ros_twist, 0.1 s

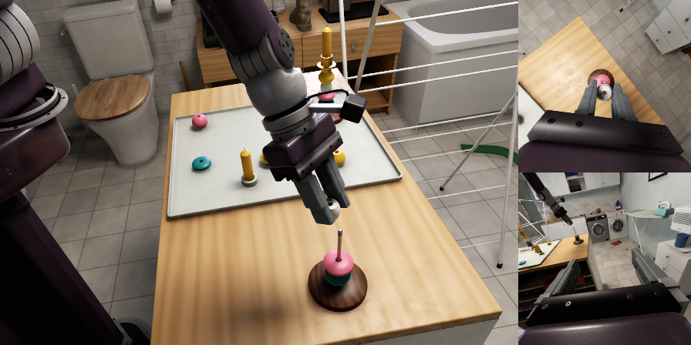R 230 -239 182, 70 71 -7, 71 -70 2, 94. L 476 410 178, 46 2 -89, 6 -100 1, 28. Base. Camera 693 110 565, -58 49 -65, 70 70 -10

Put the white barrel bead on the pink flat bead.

right_twist: {linear: {x: 0.000, y: 0.000, z: 0.000}, angular: {x: 0.00, y: 0.00, z: 0.00}}
right_gripper: {position: 0.094}
left_twist: {linear: {x: 0.053, y: 0.002, z: -0.049}, angular: {x: 0.00, y: 0.00, z: 0.00}}
left_gripper: {position: 0.000}
cmd_vel: {linear: {x: 0.000, y: 0.000}, angular: {z: 0.00}}
